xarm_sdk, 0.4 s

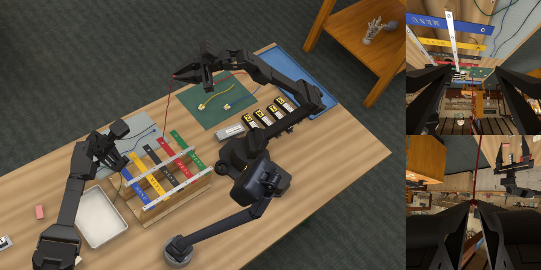R 291 -243 1285, 65 64 -41, -74 65 -16, 11. L 318 -40 1035, -6 -62 -78, 99 -12 1, 66. Camera -257 546 2343, 27 -52 -81, -76 -63 15
right.set_servo_cartesian([291.1, -242.7, 1284.9, -158.8, 63.7, -112.3])
right.set_gripper_position(136)
left.set_servo_cartesian([318.4, -39.9, 1034.7, 179.2, 38.5, 82.9])
left.set_gripper_position(850)

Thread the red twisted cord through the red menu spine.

right.set_servo_cartesian([293.2, -242.5, 1237.8, -159.7, 62.1, -113.0])
right.set_gripper_position(100)
